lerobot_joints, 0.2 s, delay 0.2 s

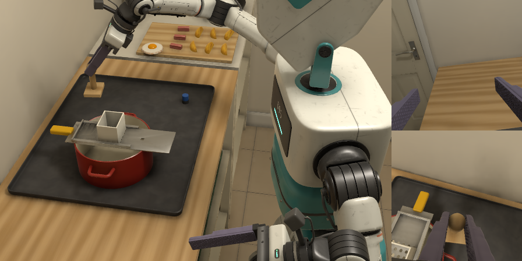R joints 98 56 -76 92 -109 84 40, 620 -348 262, 59 -6 -81, -10 -99 1, 26. L joints -10 41 72 144 -95 88 2, 369 408 308, 93 -15 -33, -16 -99 -2, 128. Torso joints 367. Base. Camera 392 948 1054, -4 -78 -62, -100 6 0
{"right_j1.pos": 98.3, "right_j2.pos": 56.2, "right_j3.pos": -76.0, "right_j4.pos": 92.5, "right_j5.pos": -108.6, "right_j6.pos": 83.6, "right_j7.pos": 40.5, "right_grip.pos": 20, "left_j1.pos": -9.7, "left_j2.pos": 41.4, "left_j3.pos": 71.9, "left_j4.pos": 143.8, "left_j5.pos": -95.3, "left_j6.pos": 88.0, "left_j7.pos": 2.2, "left_grip.pos": 100, "t1.pos": 366.6, "forward.pos": 0.0, "left.pos": 0.0, "turn_left.pos": 0.0}

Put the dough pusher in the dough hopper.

{"right_j1.pos": 101.3, "right_j2.pos": 46.5, "right_j3.pos": -75.9, "right_j4.pos": 100.5, "right_j5.pos": -111.0, "right_j6.pos": 95.3, "right_j7.pos": 62.3, "right_grip.pos": 0, "left_j1.pos": -9.7, "left_j2.pos": 41.3, "left_j3.pos": 71.9, "left_j4.pos": 143.9, "left_j5.pos": -95.3, "left_j6.pos": 88.0, "left_j7.pos": 2.0, "left_grip.pos": 100, "t1.pos": 367.1, "forward.pos": -0.1, "left.pos": 0.0, "turn_left.pos": 0.0}
